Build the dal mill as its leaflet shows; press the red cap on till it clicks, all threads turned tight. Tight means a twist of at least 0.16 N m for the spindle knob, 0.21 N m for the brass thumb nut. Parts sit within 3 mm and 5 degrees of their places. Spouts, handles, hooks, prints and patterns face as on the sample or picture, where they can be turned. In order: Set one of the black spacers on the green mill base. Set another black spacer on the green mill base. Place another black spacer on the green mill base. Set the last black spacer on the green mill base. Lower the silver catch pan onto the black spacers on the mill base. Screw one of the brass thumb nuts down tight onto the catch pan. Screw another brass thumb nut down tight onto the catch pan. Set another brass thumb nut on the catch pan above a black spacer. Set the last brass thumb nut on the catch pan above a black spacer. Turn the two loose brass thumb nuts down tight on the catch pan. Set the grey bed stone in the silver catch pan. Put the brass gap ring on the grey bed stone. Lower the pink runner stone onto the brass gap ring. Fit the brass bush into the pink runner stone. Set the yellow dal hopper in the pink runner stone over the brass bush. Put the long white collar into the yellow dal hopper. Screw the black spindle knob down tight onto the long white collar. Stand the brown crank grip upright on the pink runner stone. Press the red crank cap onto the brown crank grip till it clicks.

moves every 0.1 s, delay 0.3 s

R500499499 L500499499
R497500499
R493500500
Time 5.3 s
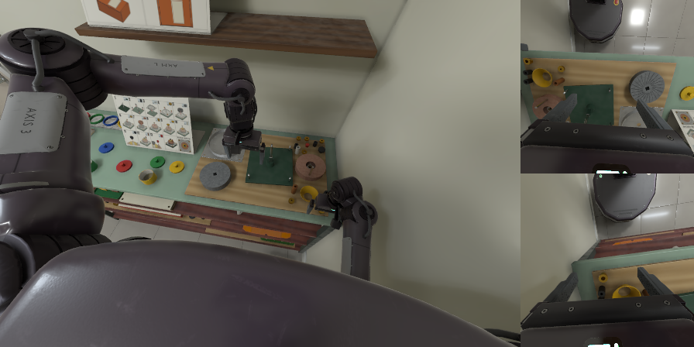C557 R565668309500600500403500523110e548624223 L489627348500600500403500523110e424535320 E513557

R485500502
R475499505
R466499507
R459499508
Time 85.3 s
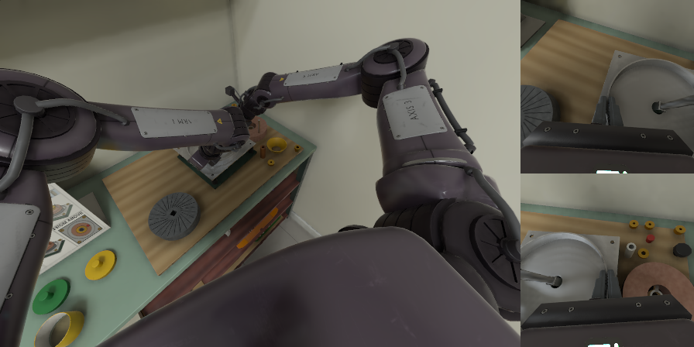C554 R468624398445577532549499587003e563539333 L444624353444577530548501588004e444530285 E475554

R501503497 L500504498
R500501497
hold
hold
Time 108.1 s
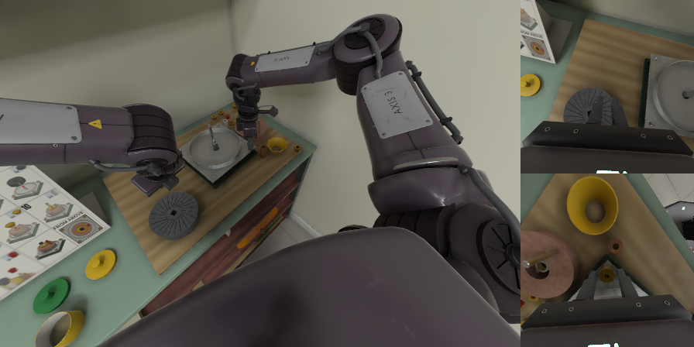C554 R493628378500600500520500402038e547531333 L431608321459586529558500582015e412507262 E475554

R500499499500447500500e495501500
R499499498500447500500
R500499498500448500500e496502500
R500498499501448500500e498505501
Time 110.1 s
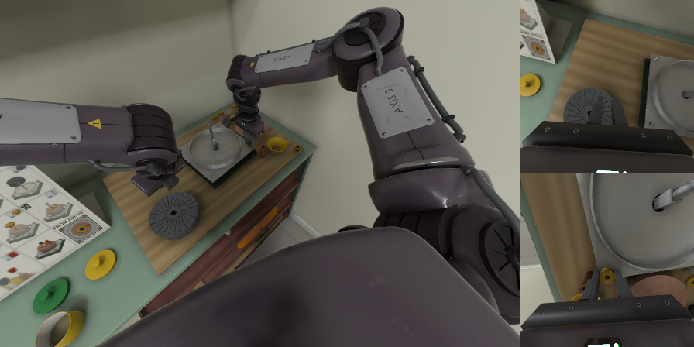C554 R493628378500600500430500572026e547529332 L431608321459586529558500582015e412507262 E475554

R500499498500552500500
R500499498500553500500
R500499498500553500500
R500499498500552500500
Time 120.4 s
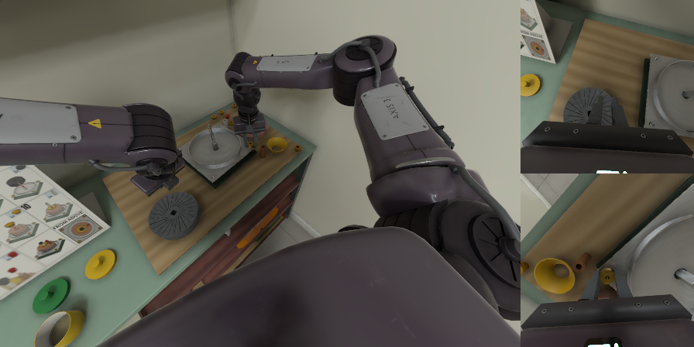C554 R493628378500600500401500484026e549538334 L431608321459586529558500582015e412507262 E475554

hold
hold
hold
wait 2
R500499498500499500500
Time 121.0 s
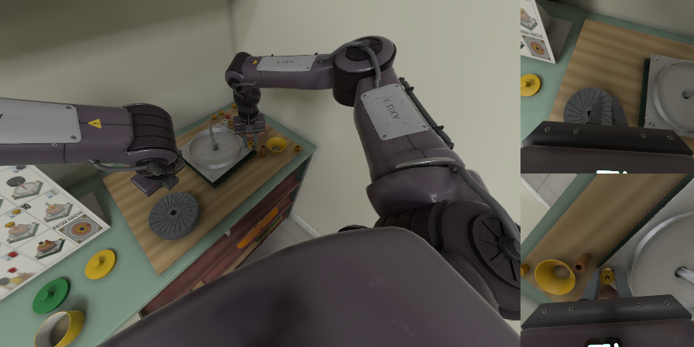C554 R493628378500600500401500485037e549538334 L431608321459586529558500582015e412507262 E475554

R500499498500494500500
R500499498500486500500
R500499498500470500500e494494499
R500499499500455501500
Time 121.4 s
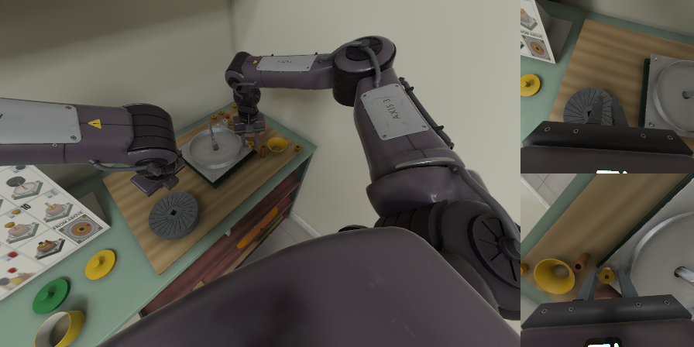C554 R493628378500600500402500481038e549538334 L431608321459586529558500582015e412507262 E475554

R500499499501449501500e493490498
R501500498501447500500
R501498498500447500500
R500499498500448500500
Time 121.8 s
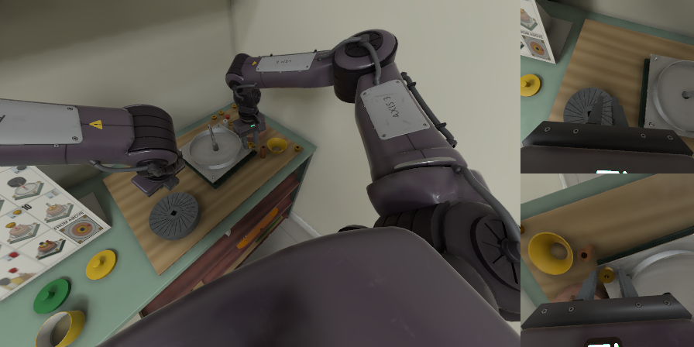C554 R493629378500600500423500436038e548536334 L431609321459586529558500582015e412507263 E475554

R500499499500448500500e494501500
R500499499500447500500e497505501
R500500499500447500500e496502500
R500499498501447500500e496504501
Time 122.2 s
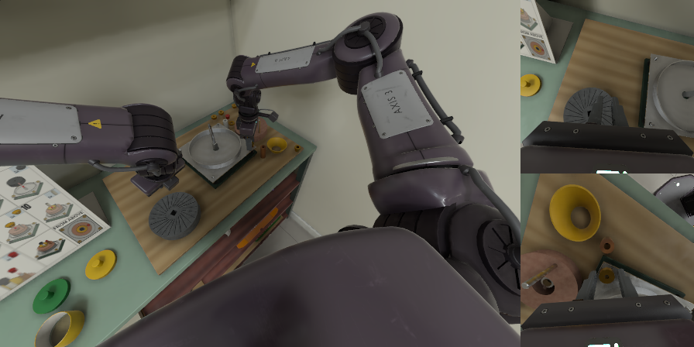C554 R493628378500600500504500400038e547531333 L431608321459586529558500582015e412507262 E475554

R500498498501447500500e497504501
R501499498500448500500
R500499499500448500500e495502500
R500499499500447500500
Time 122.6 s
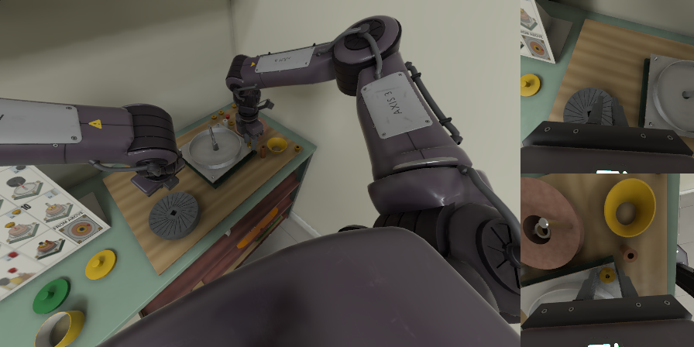C554 R493628378500600500568500427038e547532333 L431608321459587529558500582015e412507262 E475554

R501500499500447500500e496501500
R500499498501447500500e498504501
R500500498500447500500
R501499499500448500500e495501500
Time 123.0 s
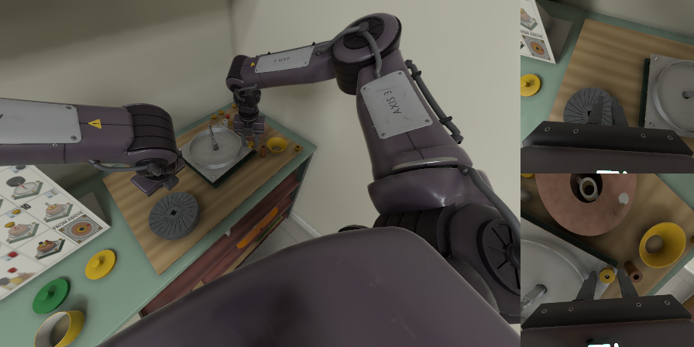C554 R493628378500600500600500510038e547531333 L431608321459586529558500582015e412507262 E475554

R500498499500448500500e498505501
R500499498500447500500
R500499499500447500500e496502500
R500499498500447500500e498505501
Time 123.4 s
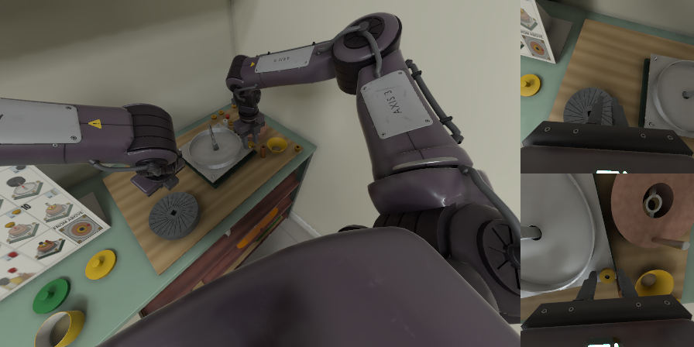C554 R493628378500600500562500579038e547532333 L431608321459586529558500582015e412507262 E475554

R501500498500447500500e497504501
R500499499500448500500e496501500
R500499499500448500500
R500499498500450500462
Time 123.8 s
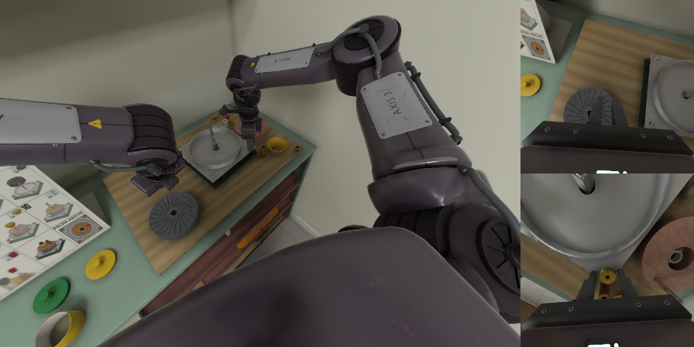C554 R493629378500600500484500599038e547532333 L431608321459586529558500582015e412507262 E475554

R500499498500464500500
R500499499500480500500
R500499499500491500500
hold
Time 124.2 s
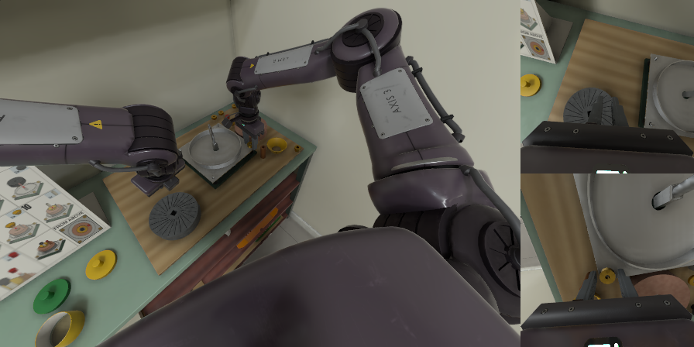C554 R493629378500600500428500569038e546530332 L431609321459586529558500582015e412507262 E475554

hold
hold
hold
hold
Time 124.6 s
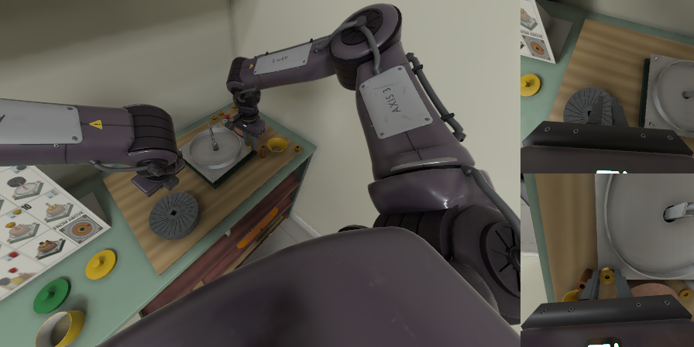C554 R493629378500600500420500559026e545528332 L431609321459586529558500582015e412507263 E475554

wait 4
R499499499500506500500
R499499499500514500500
R499499499501530500500
R499499499501545500500
R499500499500552500500
R500500499500553500500
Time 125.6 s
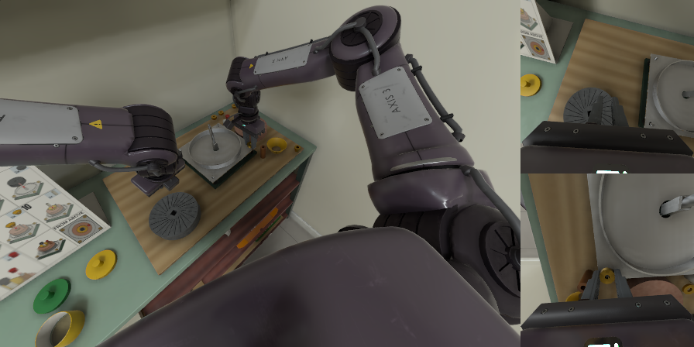C554 R493629378500600500426500567026e545529332 L431609321459586529558500582015e412507263 E475554

R500500499500553500500
R500500499500553500500
R499499499501553500500
R499499498501553500500e498503500
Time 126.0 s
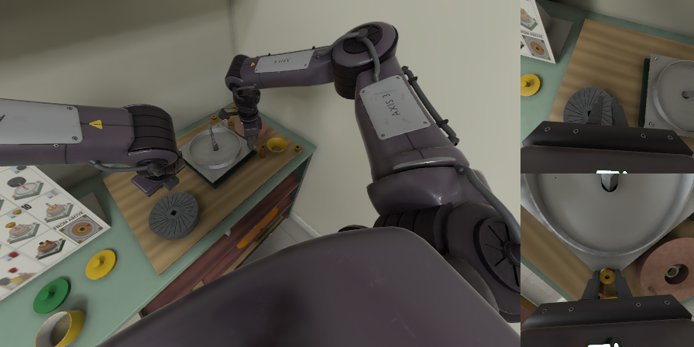C554 R493629378500600500492500600026e547534334 L430609321459586529558500582015e412507263 E475554

R499499498500553500500
R499499498500552500500e496502500
R499499498501552500500e496500500
R499500498501553500500e496500500
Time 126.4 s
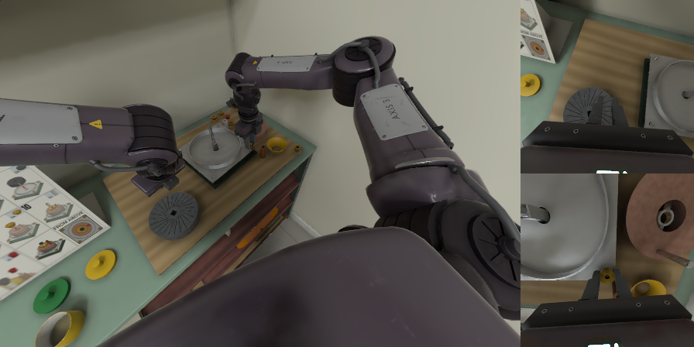C554 R493628378500600500574500567026e549538334 L430608321459586529558500582015e412507262 E475554

R499500498500553500500e495501500
R499500498500553500500
R499499498500553500500e496502500
R499499498500552500500e494500500
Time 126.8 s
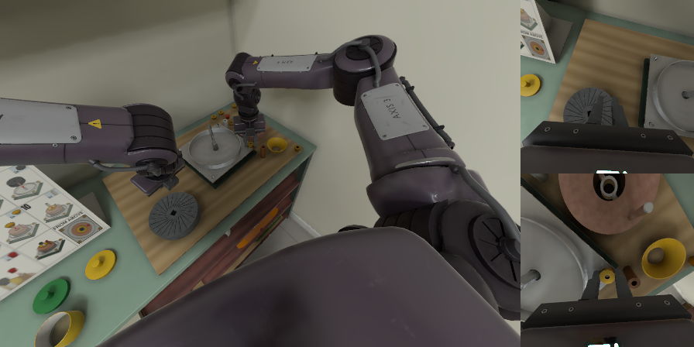C554 R493629378500600500600500503026e549538334 L431608321459586529558500582015e412507262 E475554

R499499498500552500500e495500500
R499499498500553500500e495501500
R499499498500553500500e495502500
R499499498500553500500e495501500
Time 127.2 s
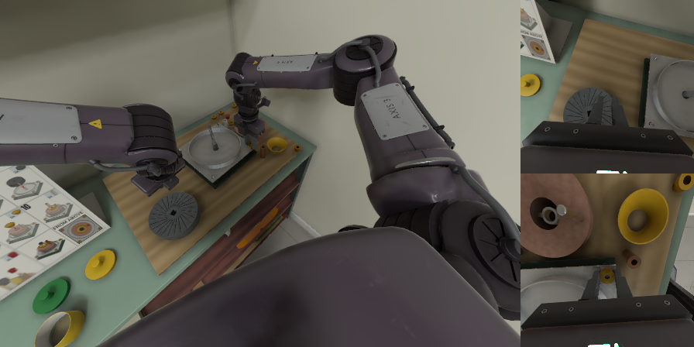C554 R493629378500600500571500429026e549538334 L430608321459586529558500582015e412507262 E475554

R499500499500553500500
R499500499500553500500e494501500
R499500499500553500500
R499500499500552500500e495501500
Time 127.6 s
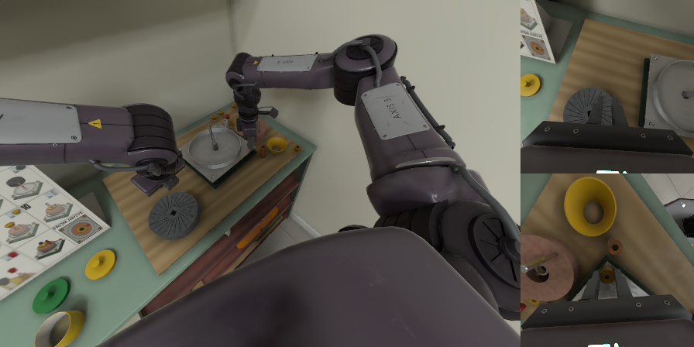C554 R493629378500600500487500401026e549539334 L430608321459586529558500582015e412507262 E475554

R499499499500552500500
R499499499500550500500e495501500
R499499499500537500500
R499499499500521500500
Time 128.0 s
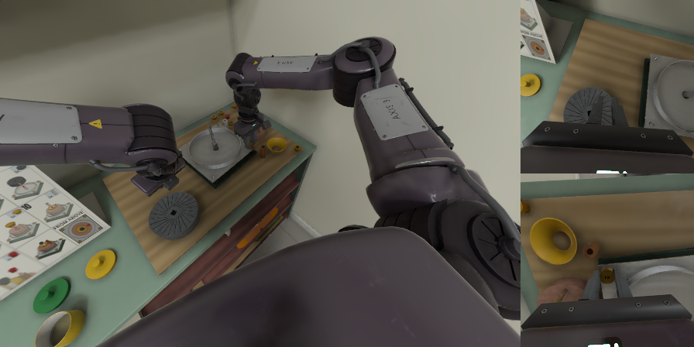C554 R493629378500600500425500433026e549538334 L430608321459586529558500582015e412507263 E475554

R499499499500509500500
hold
hold
R500499499500500500500
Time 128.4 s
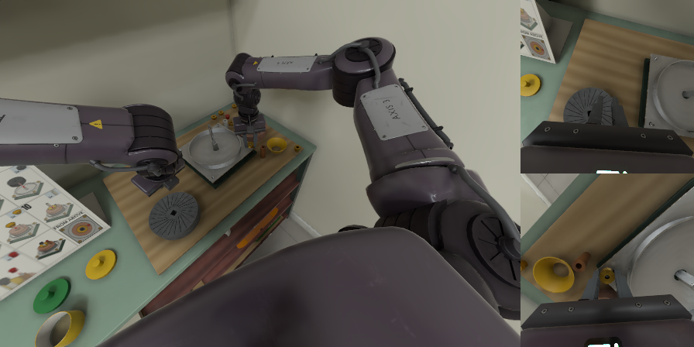C554 R493629378500600500401500485026e549539334 L430609321459586529558500582015e412507263 E475554

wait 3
R499499499500500500512
hold
hold
R500499499500499500500
hold
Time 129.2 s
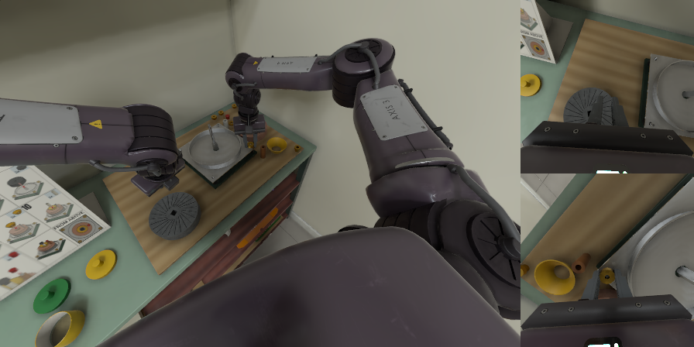C554 R493629378500600500401500486026e549539334 L430609321459586529558500582015e412507263 E475554

hold
hold
R500499498500495500500
R499499498500488500500
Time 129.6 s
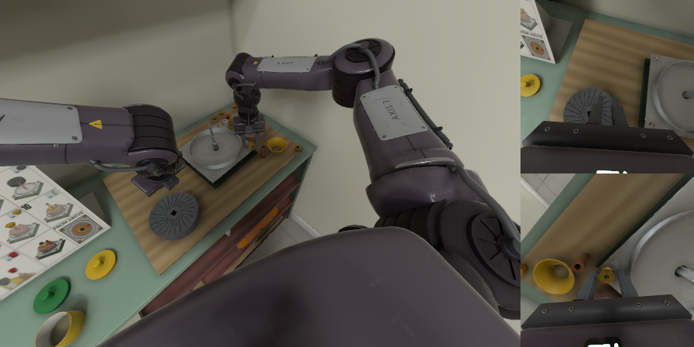C554 R493629378500600500401500486038e549539334 L431609321459587529558500582015e412507262 E475554

R499500499500473500500
R500500499500457500500
R500499498500450500500e493491498
R501498498501448500500
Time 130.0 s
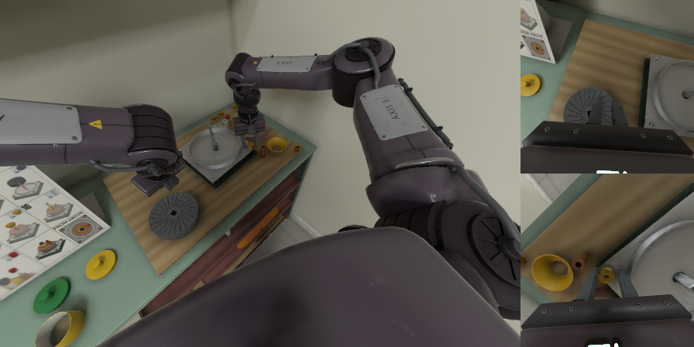C554 R492629378500600500404500471038e549539334 L431609321459586529558500582015e412507262 E475554

R500499499500447500500e491489497
R500499499500447500500e492493498
R500498499500447500500
R501500498500448500500e497501500
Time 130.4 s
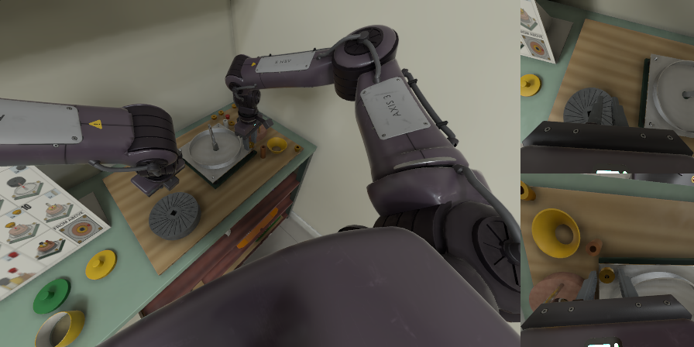C554 R492629378500600500460500408038e547533333 L431609321459586529558500582015e412507263 E475554

R500499498500447500500e498505501
R501499498500447500500
R500499499500448500500e496502500
R500499499500448500500
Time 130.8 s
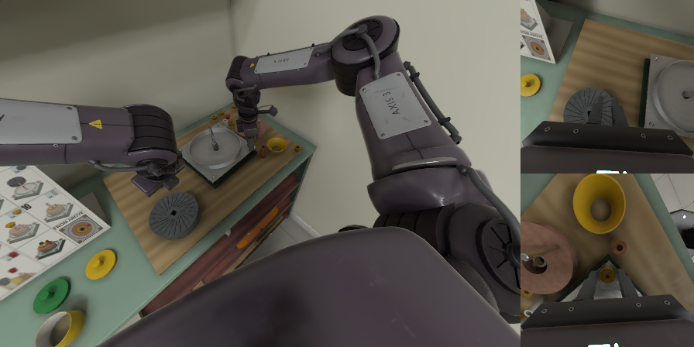C554 R493629378500600500530500405038e547532333 L431609321459586529558500582015e412507262 E475554

R500500499500447500500e496502500
R500499498500447500500e498505501
R500499498500447500500
R500499499500448500500e496502500
